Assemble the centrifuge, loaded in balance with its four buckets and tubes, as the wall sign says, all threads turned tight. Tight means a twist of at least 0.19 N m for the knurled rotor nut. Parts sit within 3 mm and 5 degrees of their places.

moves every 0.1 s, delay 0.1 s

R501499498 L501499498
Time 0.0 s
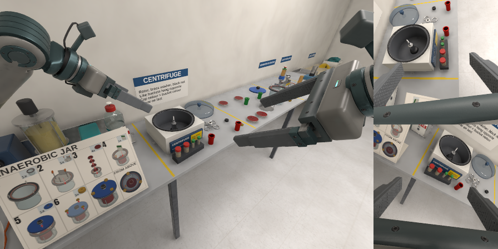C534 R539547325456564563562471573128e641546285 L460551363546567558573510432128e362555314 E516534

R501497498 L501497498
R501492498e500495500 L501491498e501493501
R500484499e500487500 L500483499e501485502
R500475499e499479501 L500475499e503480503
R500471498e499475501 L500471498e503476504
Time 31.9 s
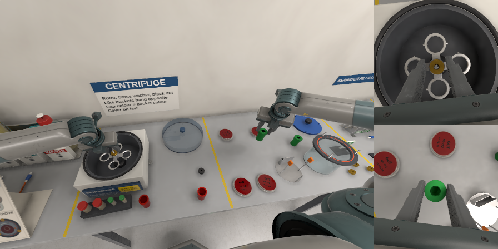C546 R596642377514593533592500462041e652562301 L414649352492594534597500522039e356565275 E482546

L558473493495493496500
L573486492494491496528e542496549
L582499491493490496500e551505553
L584506490493489496509
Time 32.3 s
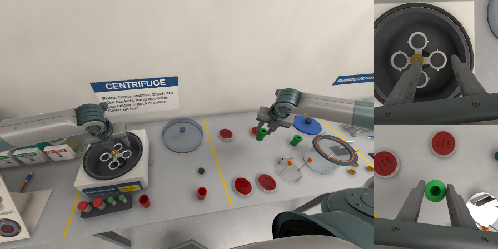C546 R596642377514593533592500462041e652562301 L432641351494595529595497530067e367563289 E482546

L585512489493489496500
L584515489493490495510
L584518489493490496500
L584520489493490496504
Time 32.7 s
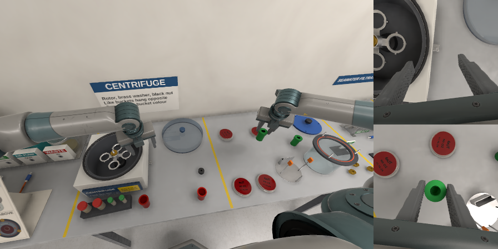C546 R596642377514593533592500462041e651562301 L459645348495598521591496542086e387570303 E482546

L583523489493489496500
R499499499 L583525490493489496500
L581527490493489496500
L580530490493489497500
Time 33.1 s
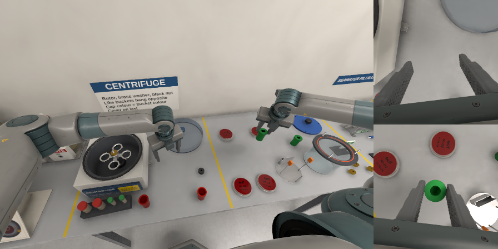C546 R596642377514593533592500462041e651562301 L486653345497599512585496553090e410579312 E482546

L578534490494490497500
L573538490494490497500
L559540492495491498500
L543539493496492498500
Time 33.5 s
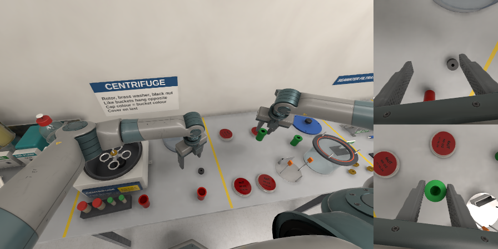C546 R596642377514593533592500462041e651562301 L510664343499600503578499563090e433589314 E482546

L524528495
L511515497
L503505499500499499500
hold
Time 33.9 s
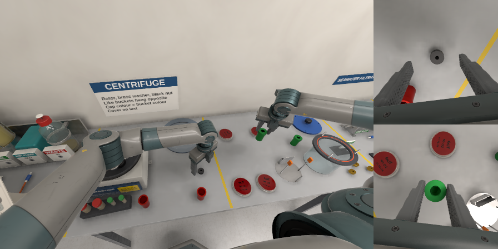C546 R596642377514593533592500462041e650562301 L519673342500600500574500567090e439593312 E482546

hold
hold
hold
L500508499500500500461
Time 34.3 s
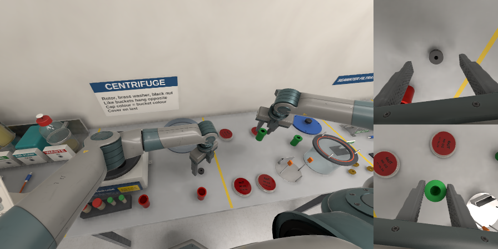C546 R596642377514593533592500462041e651562301 L519673342500600500574500567090e440594312 E482546

L500518499500500500460
L500525499500501500471
L499525499
L499521499e506508496
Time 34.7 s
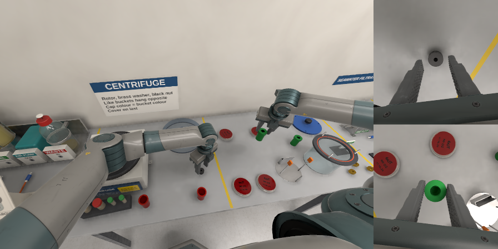C546 R596642377514593533592500462041e651562301 L519679342500600500574500567049e441597311 E482546

L499516499
L499510499
hold
hold
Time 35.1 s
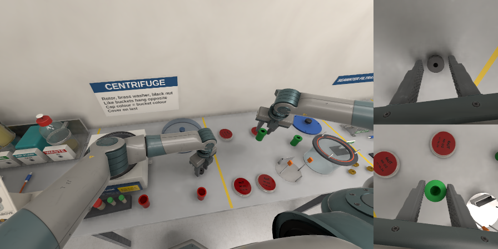C546 R596643377514593533592500462041e651562301 L519684342500600500575500566049e442599310 E482546

L500499499500499500460
L500499499500499500460
L500499499500500500463
hold
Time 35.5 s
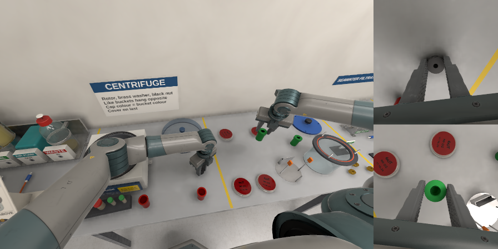C546 R596643377514593533592500462041e651562301 L519685342500600500574500567031e442599310 E482546

L499497498500499500500
L498487498500494500500
L496476499500486500500
L490467500501475500500
